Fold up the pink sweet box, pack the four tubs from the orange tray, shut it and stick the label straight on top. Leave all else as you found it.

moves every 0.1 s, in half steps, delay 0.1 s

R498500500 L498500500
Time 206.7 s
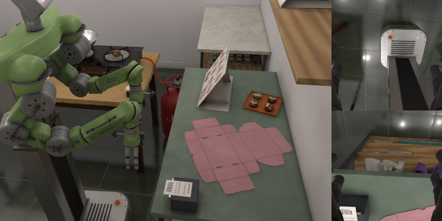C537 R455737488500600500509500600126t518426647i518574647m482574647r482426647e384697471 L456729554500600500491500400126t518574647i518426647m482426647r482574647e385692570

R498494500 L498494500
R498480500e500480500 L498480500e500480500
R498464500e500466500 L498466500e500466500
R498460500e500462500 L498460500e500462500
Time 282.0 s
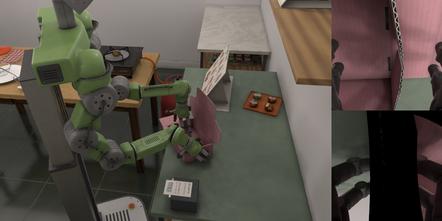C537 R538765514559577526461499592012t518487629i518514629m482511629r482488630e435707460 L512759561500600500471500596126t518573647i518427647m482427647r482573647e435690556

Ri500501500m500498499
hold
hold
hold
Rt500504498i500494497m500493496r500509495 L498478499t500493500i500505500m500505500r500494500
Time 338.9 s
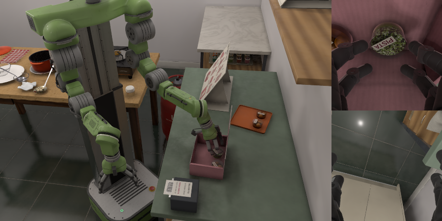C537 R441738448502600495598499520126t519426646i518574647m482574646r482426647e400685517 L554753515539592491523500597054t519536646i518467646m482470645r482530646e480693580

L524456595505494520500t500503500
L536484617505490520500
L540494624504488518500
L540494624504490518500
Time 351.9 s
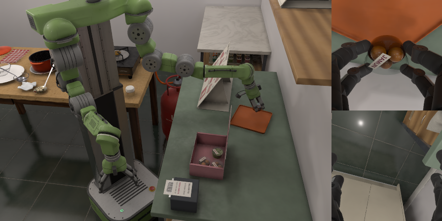C537 R441738448502600495598499520126t519426646i518574647m482574646r482426647e400686517 L616745584539592504491500600040t519528646i518472646m482472646r482528646e517682593

L382486454501516524500
L381492453501518524500
L380494451501518524500
L378494450501518524500e444502496
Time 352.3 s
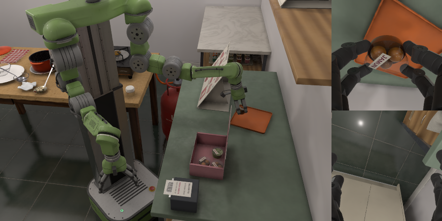C537 R441738448502600495598499520126t519426646i518574647m482574646r482426647e400686517 L590742574525597500503499600040t519528646i518472646m482472646r482528646e501684592

L378492450501516524500
L393492436500514517500e452502493
L413494411498512507500e459512486
L427494393499510499500
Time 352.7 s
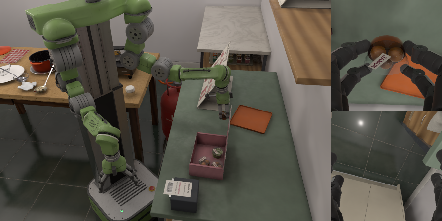C537 R441738448502600495598499520126t519426646i518574647m482574646r482426647e400686517 L566741561514599499514499599040t519528646i518472646m482472646r482528646e488684591

L430494385497510494500
L432492385496510493500
L431494386496508493500
L433504398497508494500
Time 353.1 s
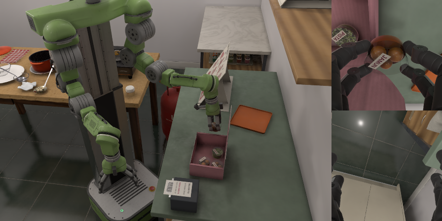C537 R441738448502600495598499520126t519426646i518574647m482574646r482426647e400686517 L552740536519598497521499598040t519528646i518472646m482472646r482528646e480686587

L443526414496504493500
L458548438496502487500
L474566467494502479500
L488572490492500477500
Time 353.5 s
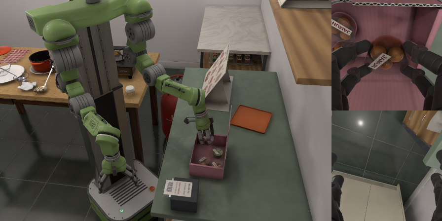C537 R441738448502600495598499520126t519426646i518574647m482574646r482426647e400686517 L541747519527596495524499597040t519528646i518472646m482472646r482528646e477688583

L493568501494500479500
L496556504493500484500
L497544503
L499530501
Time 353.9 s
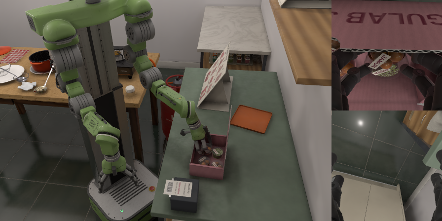C537 R441738448502600495598499520126t519426646i518574647m482574646r482426647e400686517 L540761519539592491523500597040t519528646i518472646m482472646r482528646e472696587

hold
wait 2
Lt500495499i500507498m500508498r500492498
Lt500501500i500501500m500501500r500499500
Li500499500m500499500r500501500
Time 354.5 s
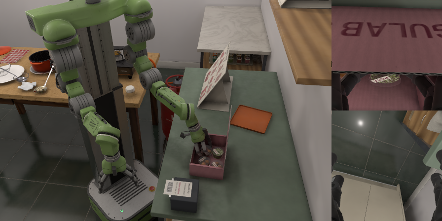C537 R441738448502600495598499520126t519426646i518574647m482574646r482426647e400686517 L540763519539592490523500597041t519528646i518471646m482471646r482528646e472697587

Lt500502500i500499500m500499500r500501500
Lt500502500i500498500m500498500r500502500
Lt500503500i500497500m500498500r500502500
Lt500509500i500490500m500491500r500509500
Lt500511500i500489500m500492500
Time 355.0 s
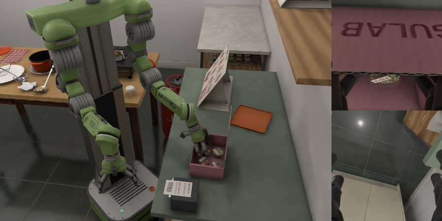C537 R441738448502600495598499520126t519426646i518574647m482574646r482426647e400686517 L540763518539592490523500597045t519531646i518469646m482469646r482531646e472697587

Lt500511500i500489500m500494500r500506500
Lt500507500i500492500
Lt500505500
Lt500501500i500499501m500501500r500499500
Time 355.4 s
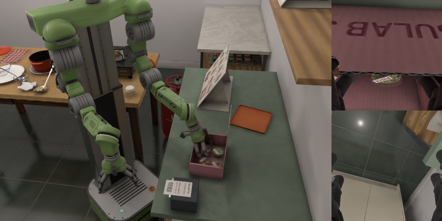C537 R441738448502600495598499520126t519426646i518574647m482574646r482426647e400686517 L540763518539592490523500597067t519542646i518458646m482461646r482538646e472697587

L500478503t500493500i500510500m500508499r500492499
L499444501t500488499i500517499m500515498r500485498
L501424501503502506500t500486498i500520497m500517497r500483497
L506420503505500517500t500502500i500496500m500493501r500507501
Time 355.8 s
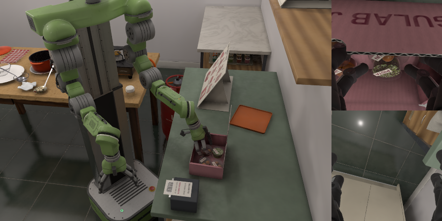C537 R441738448502600495598499520126t519426646i518574647m482574646r482426647e400686517 L540758519539591490523500597056t519537646i518465646m482468646r482532646e471695588

L515428516506500524500
L529444539506500524500
L543466566505500520500
L557484592504500516500
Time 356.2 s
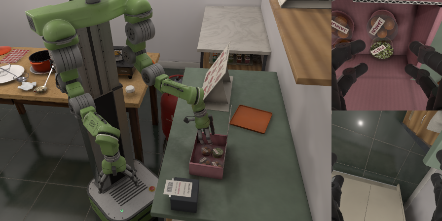C537 R441738448502600495598499520126t519426646i518574647m482574646r482426647e400686517 L543743523526596494524500597059t519538646i518463646m482463647r482537647e476688585

L561494608503500511500
L561496611503500509500
L562498609504498507500
L564498608504498507500
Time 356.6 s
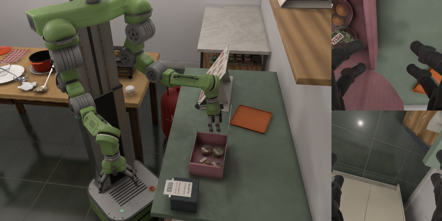C537 R441738448502600495598499520126t519426646i518574647m482574646r482426647e400686517 L556741544516599495524501597061t519538646i518461646m482462647r482538647e481687588

L570500594504498502500
L580506570503494492500
L591516546503490477500
L600520524504488466500
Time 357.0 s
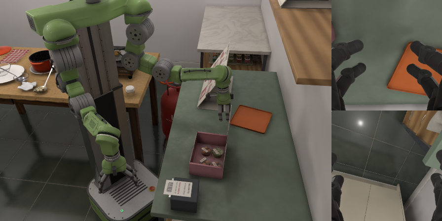C537 R441738448502600495598499520126t519426646i518574647m482574646r482426647e400686517 L572742564515599497522500598061t519539646i518461646m482461647r482538647e490686591

L603524513502486462500
L602526508502486462500
L576540508504490469500
L538560508502494482500
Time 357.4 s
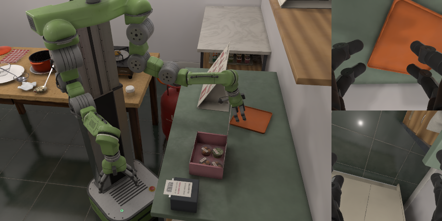C537 R441738448502600495598499520126t519426646i518574647m482574646r482426647e400686517 L595748569537593502512494599061t519539646i518461646m482461647r482538647e497691590

L511558506
L499528501
hold
hold
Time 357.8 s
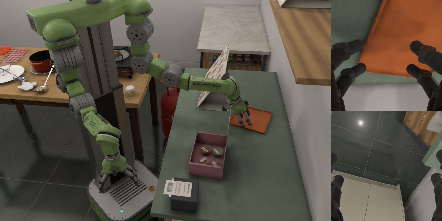C537 R442738448502600495598499520126t519426646i518574647m482574646r482426647e400686517 L600758570544590504508492599061t519539646i518461646m482461647r482538647e499694590

hold
hold
Re500490500 L500518500e504490499
L500532503e507494499
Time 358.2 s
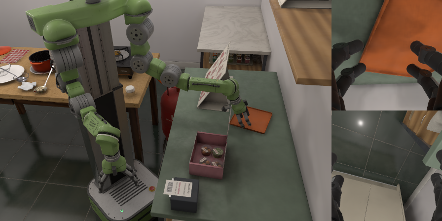C537 R441738448502600495598499520126t519426646i518574647m482574646r482426647e400686517 L600758570544590503508492599061t519539646i518461646m482461647r482538647e498695590

L503524509e506500500
Re501500499 L502510514e506506503
L508498520499494499500
L511498526500488497500
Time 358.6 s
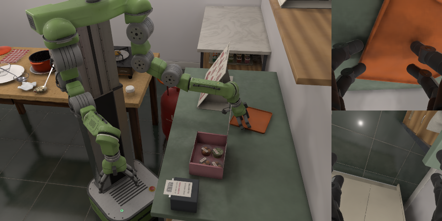C537 R441738448502600495598499520126t519426646i518574647m482574646r482426647e400685517 L601763571544590503508492599061t519539646i518461646m482461647r482538647e500694590

L515498533500482497500
L517498539500478497500
L521496543500476494500i500501501
L523498544502474496500
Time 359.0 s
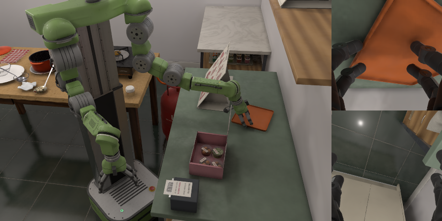C537 R441738448502600495598499520126t519426646i518574647m482574646r482426647e400685517 L604763578545589509496493600062t519539646i518460646m482461647r482538647e502694591

L523498547502472496500
L524498549500472494500i500502500
L524498549502470493500
L524496546503470494500
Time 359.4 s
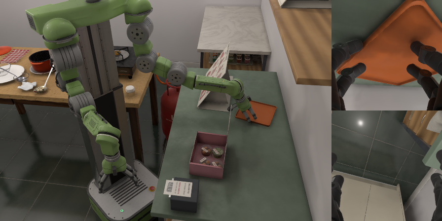C537 R441738448502600495598499520126t519426646i518574647m482574646r482426647e400685517 L610763589545587518475493597062t519539646i518460647m482461647r482538647e507692592

L524496546504470496500
L524498546503472494500
L523498542502472496500
L520496539503474497500i500501500
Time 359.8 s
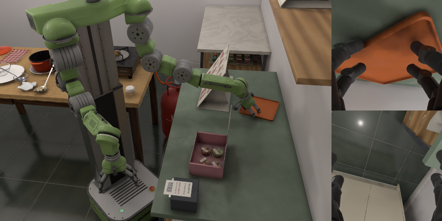C537 R441738448502600495598499520126t519426646i518574647m482574646r482426647e400685517 L616763599543585530454492589061t519539646i518461647m482461647r482538647e515689592

L519496534503478497500
L513496526502484496500
L503494509500490497500
L492486491
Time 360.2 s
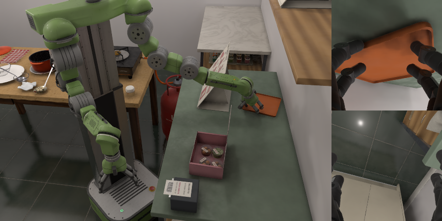C537 R442738448502600495598499520126t519426646i518574647m482574646r482426647e399685517 L620763606539584538440492580061t519539646i518462647m482461647r482538647e523685592

L489462486i500499500
L492444488
L494458494
L496484498
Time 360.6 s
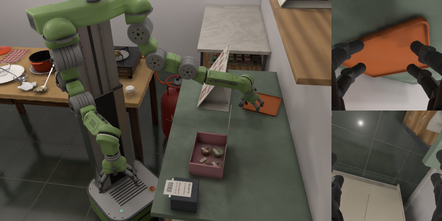C537 R441738448502600495598499520126t519426646i518574647m482574646r482426647e399685517 L619756604539584538439493579061t519539646i518461647m482461647r482538647e520685592

hold
hold
L474466484488516508500
L447434465475532518500
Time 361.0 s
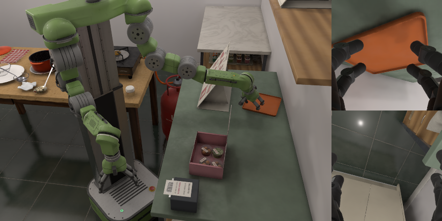C537 R442738448502600495598499520126t519426646i518574647m482574646r482426647e400685517 L619754604539584538439493579062t519539646i518461647m482461647r482538647e520684592

L425432450475542521500
L413450440482546522500
L407466431489548524500
L404476425492550524500
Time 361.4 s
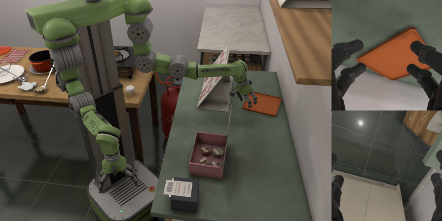C537 R441737449502600495598499520126t519426646i518574647m482574646r482426647e399685517 L605742593534593514464499593062t519539646i518461647m482461647r482538647e507684594

L402480425495554524500
L397480426499558523500
L396480428502562520500
Re500498500 L396480428501564518500e456500492
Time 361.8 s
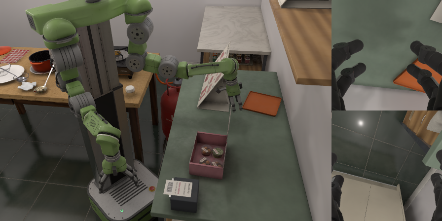C537 R442738448502600495598499520126t519426646i518574647m482574646r482426647e400685517 L583738577522598501504499600062t519539646i518461647m482461647r482538647e494683593

L402482428502564517500
L413482428505566514500
L427482429505570511500
L437484430505572509500
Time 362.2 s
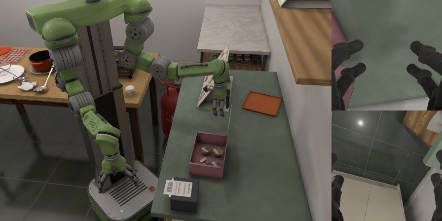C537 R441738448502600495598499520126t519426646i518574647m482574646r482426647e400684517 L562734561511599496550498587062t519539646i518461647m482461647r482539647e485683591

L442484431505572509500
L444482432507570507500
L442480431507570507500
L445482436506566506500
